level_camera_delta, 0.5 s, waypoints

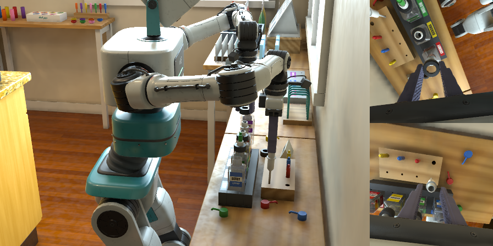R 250 644 1371, 0 100 0, -20 0 -98, 40. L 190 602 1574, 0 100 0, -89 0 46, 36. Base. Camera 815, -1 38 92, 100 2 0

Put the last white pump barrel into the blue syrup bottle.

R499516501500500500500 L500523501500500500492 B500500500
